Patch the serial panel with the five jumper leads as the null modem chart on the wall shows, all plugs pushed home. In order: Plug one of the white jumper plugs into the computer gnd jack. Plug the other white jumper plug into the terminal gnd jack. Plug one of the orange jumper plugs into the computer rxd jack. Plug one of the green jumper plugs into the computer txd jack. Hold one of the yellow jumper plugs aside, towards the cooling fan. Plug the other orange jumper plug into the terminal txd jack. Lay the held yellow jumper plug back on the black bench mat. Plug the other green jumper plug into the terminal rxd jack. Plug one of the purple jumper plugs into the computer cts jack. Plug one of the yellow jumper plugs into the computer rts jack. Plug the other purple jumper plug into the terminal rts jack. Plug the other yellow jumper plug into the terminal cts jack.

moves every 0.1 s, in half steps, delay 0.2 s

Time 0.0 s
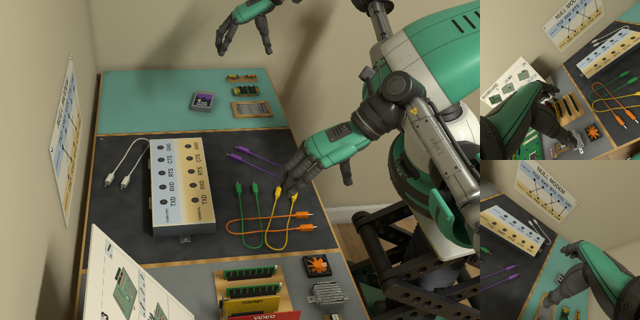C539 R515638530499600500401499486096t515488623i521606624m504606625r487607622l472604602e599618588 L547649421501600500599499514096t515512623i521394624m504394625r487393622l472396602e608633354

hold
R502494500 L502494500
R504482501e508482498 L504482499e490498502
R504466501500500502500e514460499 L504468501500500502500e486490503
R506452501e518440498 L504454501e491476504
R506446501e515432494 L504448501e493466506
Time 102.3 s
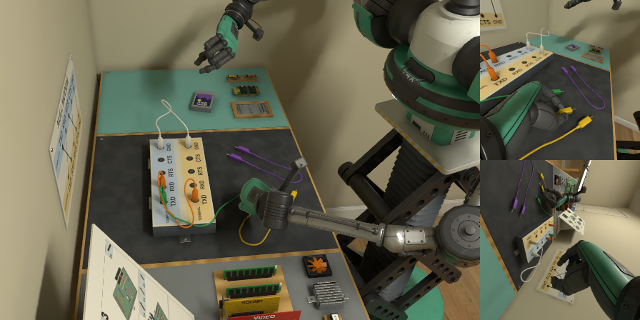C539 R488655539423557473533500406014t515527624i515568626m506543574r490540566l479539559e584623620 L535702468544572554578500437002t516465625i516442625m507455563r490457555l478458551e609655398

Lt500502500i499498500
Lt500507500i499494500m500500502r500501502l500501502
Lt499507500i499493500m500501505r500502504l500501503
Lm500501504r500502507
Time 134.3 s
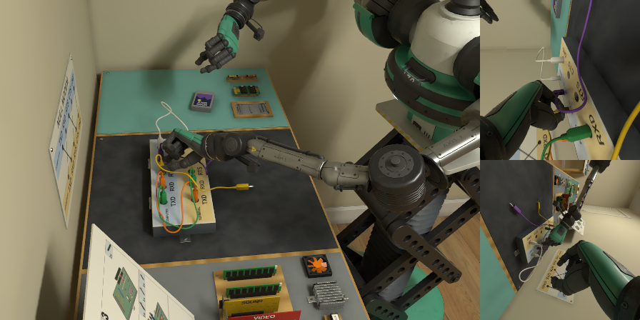C539 R488655539423557473533500406014t515527624i515568626m506543574r490540566l479539559e584623620 L472692480426565480532508406000t511460623i515441627m506456564r490458557l478458552e582643420

L501498498t504513502i500490499l500501503
L504492499t501511502i499491500m500500505r500500502
L511476504t500504500i499496500r500500502l500500502
L520458507502500500500i499500500m500500502r500500502
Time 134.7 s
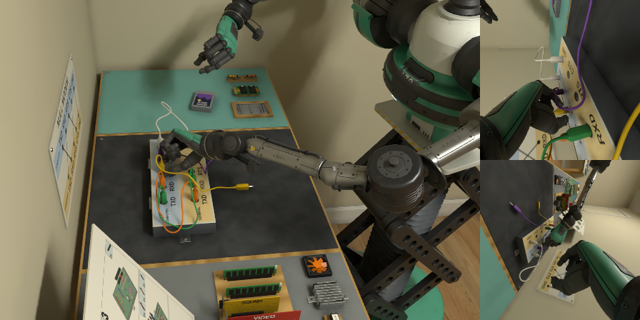C539 R488655539423557473533500406014t515527624i515568626m506543574r490540566l479539559e584623620 L472692479427565480532507406014t516474625i516432625m506457573r490459563l478460556e582643420

L534436512506498490500t500499500e503474468
L541420517513494478500r500500502l501500502
L545424524522490462500i500501500
L546442530529488448500
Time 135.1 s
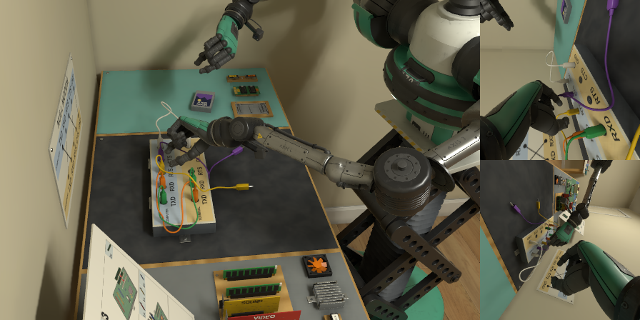C539 R488655539423557473533500406014t515527624i515568626m506543574r490540566l479539559e584623620 L478681482432570481534509407015t515474625i515432625m506457574r490459565l478460558e583639414

L548462538533486441500l500501501
L549478540535486438500
L549494542533486441500
L549506542533486441500
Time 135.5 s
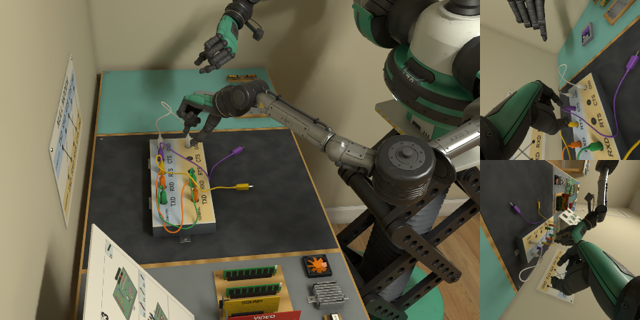C539 R488655539423557473533500406014t515527624i515568626m506543574r490540566l479539559e584623620 L489673489465593495547513413014t515474625i515432625m506457574r490459566l478461560e580634416

L547520540533484441500
L544530539533484441500
L539540536533486441500
L535550533533486441500e500532535
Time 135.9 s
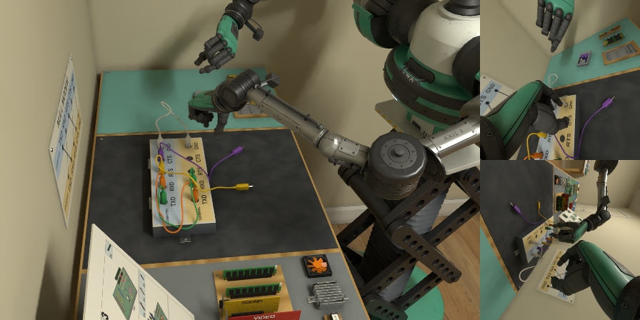C539 R488655539423557473533500406014t515527624i515568626m506543574r490540566l479539559e584623620 L500676498505598517561510422014t515474625i515432625m506457574r490459566l478461560e579637421

L530564530530486445500e503536538
L526574525526488455500e505538540
L521570518516492472500
L513558511507496488500
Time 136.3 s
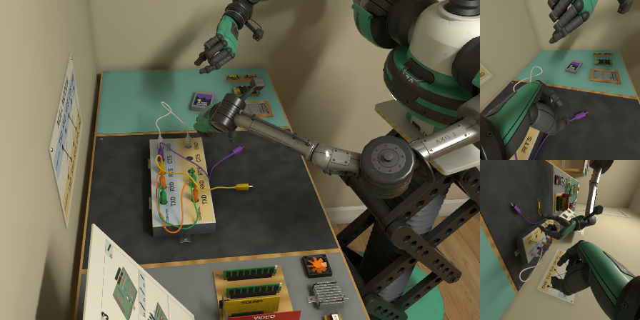C539 R488655539423557473533500406014t515527624i515568626m506543574r490540566l479539559e584624620 L508688506538584539571501429014t515474625i515432625m506457574r490459566l478461560e579645429

L506534507
L502512501500500500500
L500500500
hold
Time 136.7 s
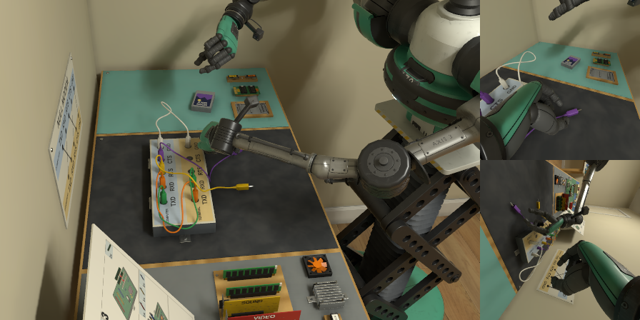C539 R488655539423557473533500406014t515527624i515568626m506543574r490540566l479539559e584623620 L510695507542580542572500430014t515474625i515432625m506457574r490459566l478461560e580648432

L500500502
L509508512e501500498
L517516521
L517524521
L512526516e503506503
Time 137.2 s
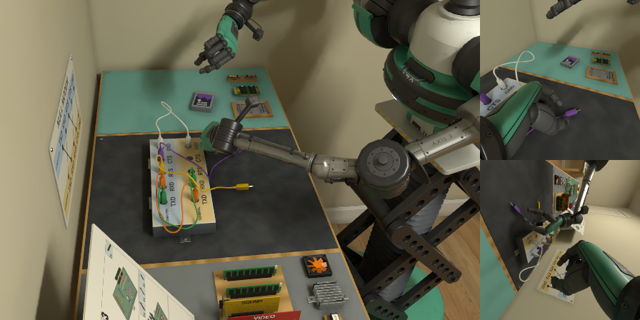C539 R488655539423557473533500406014t515527624i515568626m506543574r490540566l479539559e584623620 L511697510542580542572500430014t515474625i515432625m506457574r490459566l478461560e581649432

L506522509e498500500
L502516501e498496499
L500510498
hold
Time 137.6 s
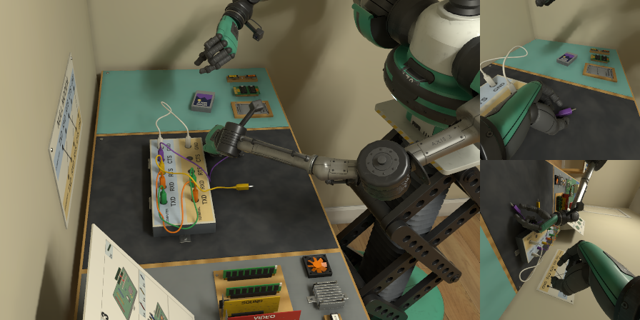C539 R488655539423557473533500406014t515527624i515568626m506543574r490540566l479539559e584624620 L513702512542580542572499430014t515474625i515432625m506457574r490459566l478461560e581649433

Lt499500500
hold
Lt499496500i500503500
Lt499494500i500505500
hold
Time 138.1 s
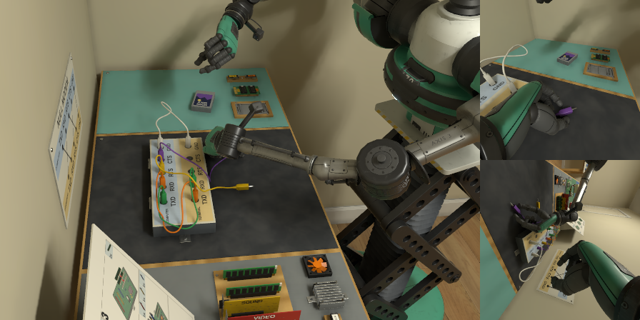C539 R488655539423557473533500406014t515527624i515568626m506543574r490540566l479539559e584623620 L513702512542580542572500430014t516474625i515433625m506457574r490459566l478461560e581649433

Lt499494500i500505500
Lt499494499i501505500
Lt499494499i501505500
Lt499494500i501506500
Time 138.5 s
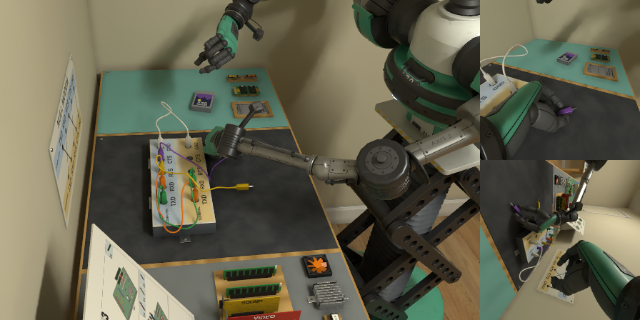C539 R488655539423557473533500406014t515527624i515568626m506543574r490540566l479539559e584623620 L513702512542580542572500430005t516467625i515438626m506457575r490459566l478461560e581649433

Li500506500
Lt499495498i500506498m500500499
Lt500485494i502515494m500500497r500500498l501499498
Lt502476489i505524488r500500497
